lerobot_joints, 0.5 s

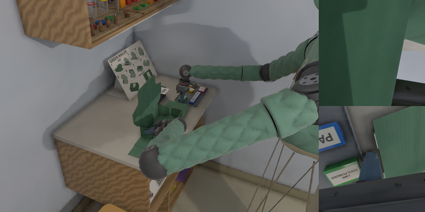R joints 31 43 -38 85 64 -84 20, 783 -375 21, -1 24 -97, -4 97 24, 0. L joints 60 30 -102 100 -7 -71 108, 799 35 57, 87 0 -49, -4 100 -7, 2. Torso joints 851. Base. Camera 151 1107 1048, 40 -74 -55, -88 -48 1
{"right_j1.pos": 30.8, "right_j2.pos": 42.7, "right_j3.pos": -38.1, "right_j4.pos": 84.7, "right_j5.pos": 63.8, "right_j6.pos": -84.0, "right_j7.pos": 19.7, "right_grip.pos": 0, "left_j1.pos": 60.3, "left_j2.pos": 30.2, "left_j3.pos": -101.9, "left_j4.pos": 100.3, "left_j5.pos": -7.0, "left_j6.pos": -70.8, "left_j7.pos": 107.6, "left_grip.pos": 2, "t1.pos": 850.8, "forward.pos": 0.0, "left.pos": 0.0, "turn_left.pos": 0.0}

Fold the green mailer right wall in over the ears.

{"right_j1.pos": 31.4, "right_j2.pos": 42.2, "right_j3.pos": -38.2, "right_j4.pos": 86.8, "right_j5.pos": 63.4, "right_j6.pos": -85.4, "right_j7.pos": 22.1, "right_grip.pos": 0, "left_j1.pos": 59.8, "left_j2.pos": 30.2, "left_j3.pos": -102.0, "left_j4.pos": 99.8, "left_j5.pos": -7.8, "left_j6.pos": -70.3, "left_j7.pos": 108.4, "left_grip.pos": 0, "t1.pos": 850.2, "forward.pos": 0.0, "left.pos": 0.0, "turn_left.pos": 0.0}
